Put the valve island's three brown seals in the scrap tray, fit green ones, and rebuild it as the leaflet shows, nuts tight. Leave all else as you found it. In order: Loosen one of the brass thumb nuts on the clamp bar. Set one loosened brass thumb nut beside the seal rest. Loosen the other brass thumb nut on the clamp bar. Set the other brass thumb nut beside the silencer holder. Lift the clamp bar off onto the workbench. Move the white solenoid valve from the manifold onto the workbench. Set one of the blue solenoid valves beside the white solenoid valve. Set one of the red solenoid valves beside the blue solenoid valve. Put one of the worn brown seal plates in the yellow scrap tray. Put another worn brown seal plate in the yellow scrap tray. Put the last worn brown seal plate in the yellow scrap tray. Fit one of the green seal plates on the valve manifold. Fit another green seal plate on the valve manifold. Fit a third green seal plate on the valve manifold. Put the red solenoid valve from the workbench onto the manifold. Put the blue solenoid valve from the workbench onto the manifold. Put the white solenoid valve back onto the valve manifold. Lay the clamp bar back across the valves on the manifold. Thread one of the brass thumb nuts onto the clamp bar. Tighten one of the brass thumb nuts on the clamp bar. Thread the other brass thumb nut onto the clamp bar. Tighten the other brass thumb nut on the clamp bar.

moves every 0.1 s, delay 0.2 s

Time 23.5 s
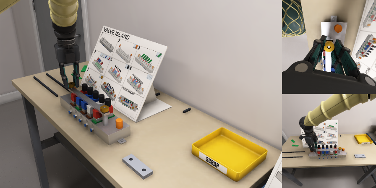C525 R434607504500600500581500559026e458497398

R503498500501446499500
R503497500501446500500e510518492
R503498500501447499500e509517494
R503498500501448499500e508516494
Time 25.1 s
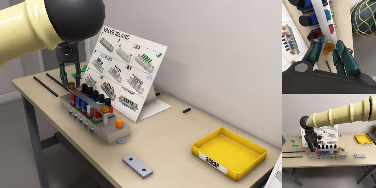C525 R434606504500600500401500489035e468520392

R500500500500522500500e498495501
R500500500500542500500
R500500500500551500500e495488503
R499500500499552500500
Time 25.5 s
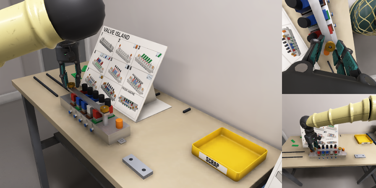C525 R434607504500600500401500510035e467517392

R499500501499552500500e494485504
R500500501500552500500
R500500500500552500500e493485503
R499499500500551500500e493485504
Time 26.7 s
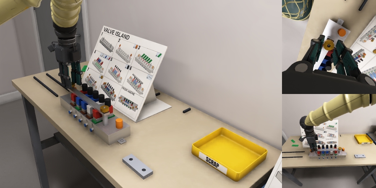C525 R434607504500600500579500561035e456495399

R500500500500554501500e484478510
R500500501499554500500
R499500500499554500500e480476513
R499499500500553500500
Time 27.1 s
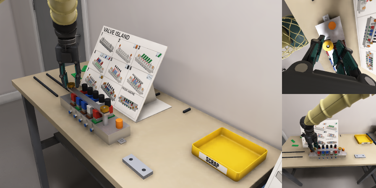C525 R434607504500600500599500484035e449485403

R499499500500554500500e477475514
R499499500500554500500
R499500501500553501500
R500500501499553501500e470477520
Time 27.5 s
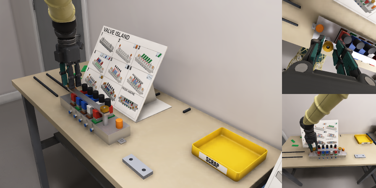C525 R434607504500600500556500417035e439474410

R500500500499554500500e469478521
R500500500499554500500
R499499500500553500500e464479524
R499499500500553500500
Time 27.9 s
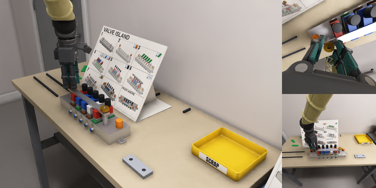C525 R434607504500600500478500402035e425464419

R499500500499554500500e463484526
R500500500499554500500
R500500500500553500500e464489526
R500500500500553500500e464491526
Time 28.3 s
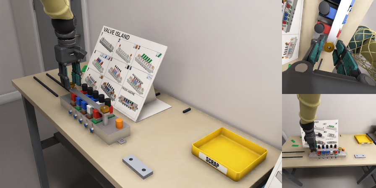C525 R434607504500600500414500449035e409457431

R499500500499551500500e466494526
R500500501499549500500
R500500500500540500500
R500500500500521499500
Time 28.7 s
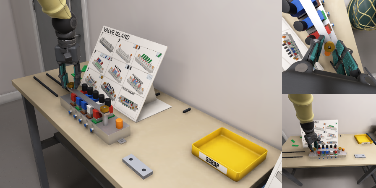C525 R434607504500600500403500525035e394454442

hold
R500500500500500500500
R500500500500500500465
hold
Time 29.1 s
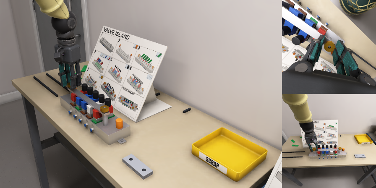C525 R434607504501600500414500551035e390454445

hold
R501500500500499500500
hold
hold
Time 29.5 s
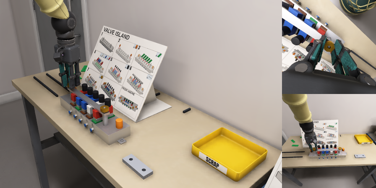C525 R434607504500600500414500551026e389454446

R501500500500477500500
R501500500500455500500
R501500499500446500500e536504473
R501499499501446500500
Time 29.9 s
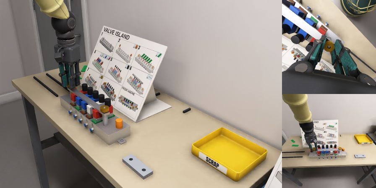C525 R434607504500600500405501530026e395454442

R501499500501445501500
R501499500501446501500e540511471
R501499500501446500500e541514470
R501499500501446500500
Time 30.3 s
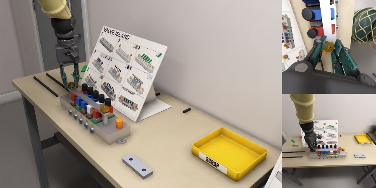C525 R434607504500600500413500451026e410457430

R501499500501446501500e541519471
R501499500501445500500e541522471
R502499500501446500500
R502498500501446500500e537526474
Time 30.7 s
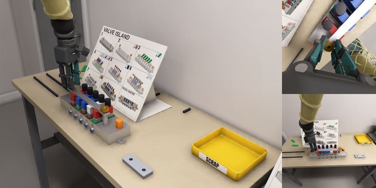C525 R434607504500600500475500403026e426465418

R502498500501447500500
R502498500501446500500e531527478
R502498500501446500500
R502498500501446500500e527528481
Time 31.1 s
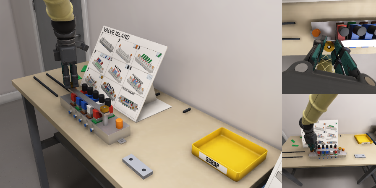C525 R434607504500600500554500416026e440475409

R502498500501446500500
R502498500501446500500e522526485
R502498500501446500500e521526486
R502498500501446500500e519525487
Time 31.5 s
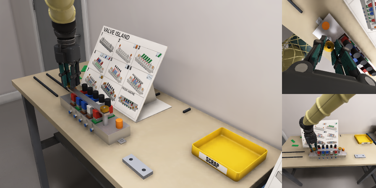C525 R434607504500600500598500482026e451487402

R502498500501446500500
R502498500500446500500e514522490
R503497500500446499500
R503497500501446499500e512521491
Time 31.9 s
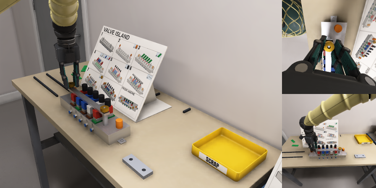C525 R434607504499600500581501559026e458497398

R503497500501446499500
R503497500501446500500e510519492
R503497500501447499500
R503497500501448499500e508516494
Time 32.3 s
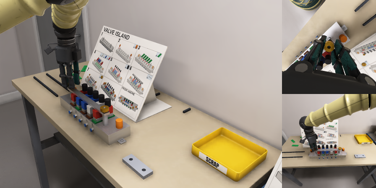C525 R433607504499600500513501599026e462506396

R503497500501449499500
R503496499501448499500e506514494
R503495499501448499500e506515494
R503495499501449499500e505514496
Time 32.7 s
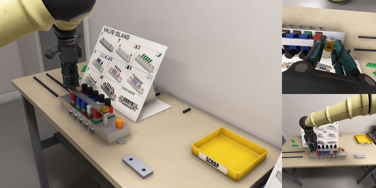C525 R433607504500600500439500579026e466512394

R503494499501449499500e505513495
R503493499500449499500e504511496
R503493499500462499500
R503494499500482500500
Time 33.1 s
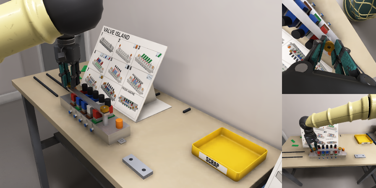C525 R433607504500600500401500514026e468519392

hold
hold
R503497500500503498500
R502492500500513498500
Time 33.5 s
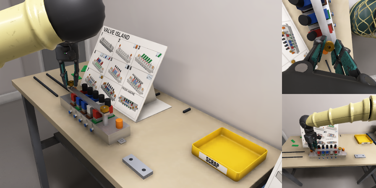C525 R434605504499600500401499488026e468520392

R502485500499525499500e495485499
R499481501499537499500e493481501
R493483503500546500500e491478505
R487489507500549500500e490477510
